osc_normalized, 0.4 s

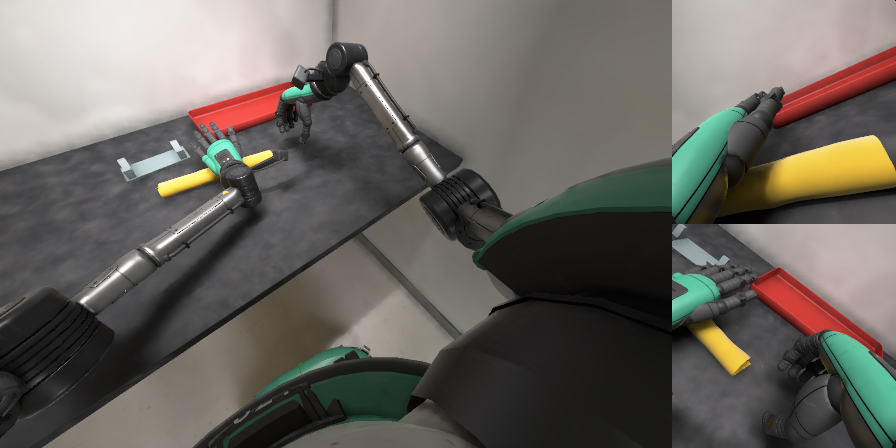R 631 -210 930, -2 19 -98, 92 38 5, 50, tips 15 15 124, 21 79 126, 4 79 125, -13 80 122, -28 82 110. L 686 -55 852, 61 -9 -79, -78 -27 -57, 30, tips 55 -104 74, 27 -144 97, 4 -154 102, -18 -145 97, -41 -121 87. Base. Camera 117 -37 1297, 49 -31 -82, -47 -88 5

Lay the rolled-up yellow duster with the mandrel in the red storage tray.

[0.068, 0.253, -0.028, 0.000, 0.000, 0.000, -0.03, 0.000, 0.000, 0.000, 0.000, 0.000, 0.000, 0.000, 0.000, 0.000, 0.000, 0.000, 0.000, 0.000, 0.000, 0.000, -0.093, 0.234, 0.173, 0.017, 0.312, -0.192, 0.38, -0.002, -0.001, 0.007, 0.000, 0.000, 0.000, 0.000, 0.000, 0.000, 0.000, 0.000, 0.000, 0.007, -0.014, -0.007, 0.000, 0.000, 0.000]
